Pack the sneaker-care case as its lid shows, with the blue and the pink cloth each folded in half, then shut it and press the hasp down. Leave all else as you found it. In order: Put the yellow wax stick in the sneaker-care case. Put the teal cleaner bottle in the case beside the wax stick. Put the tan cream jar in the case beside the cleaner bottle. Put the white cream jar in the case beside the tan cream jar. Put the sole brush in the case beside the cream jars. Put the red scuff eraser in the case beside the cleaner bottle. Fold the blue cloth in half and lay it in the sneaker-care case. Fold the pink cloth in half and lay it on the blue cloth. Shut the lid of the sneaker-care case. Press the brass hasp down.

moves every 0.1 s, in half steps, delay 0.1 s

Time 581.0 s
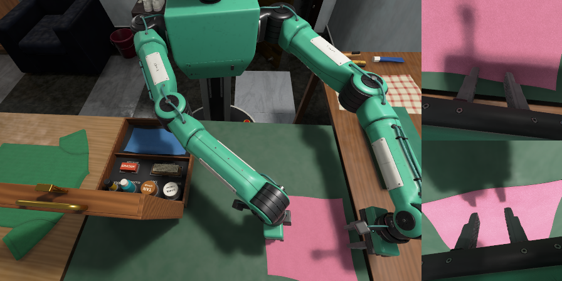C556 R537683293525597496514500599039e463627366 L590683286474597504514500599039e604626377

L495498503
L493496504
hold
hold
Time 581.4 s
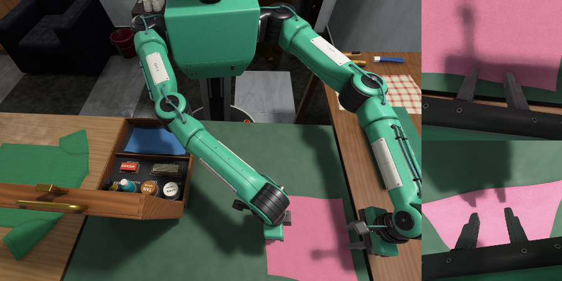C556 R537683293525597496514500599039e463627366 L589683286474597504514500599039e604626377

hold
R493506504 L495508503
R489518503 L491518502500498500500
R487526503 L489526502
R489526502 L491524502
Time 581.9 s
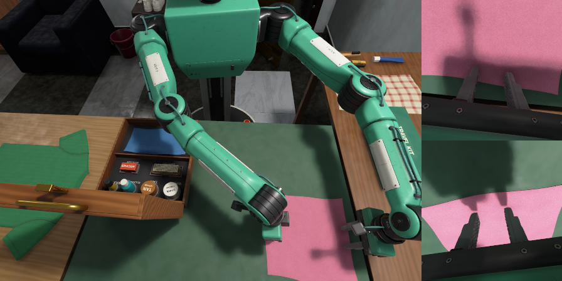C556 R536686293525597496514500599039e462628366 L588686286474597504513500599039e603627377

R491524502 L493522504
R495518503 L495518505e485506494
R497510505 L497510503
hold
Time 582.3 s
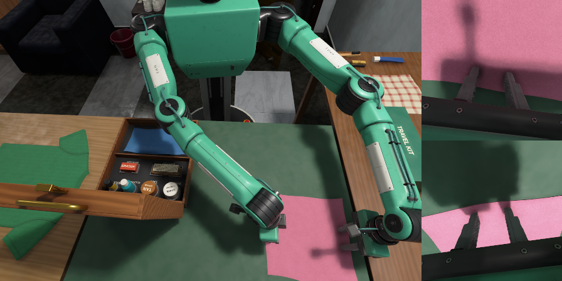C556 R535690292525597496513500599039e462630366 L588689285474597503513501599039e603629377

hold
R497506503500500498490 L497506503500500498490
R497506503500498498490 L499504504500500498490
R497504503500500500490 L497504503500500498490
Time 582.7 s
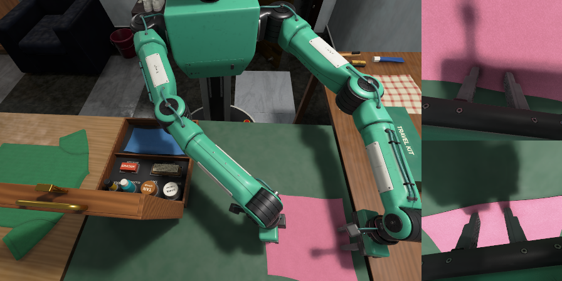C556 R535690293526596496513500599030e462630366 L588689285475597502513501599039e603628377

R496504501500500502490 L497504503502500500500
R496504501500500502490
R496504501498500500490 L497504503500500498500
L499504506500500498490
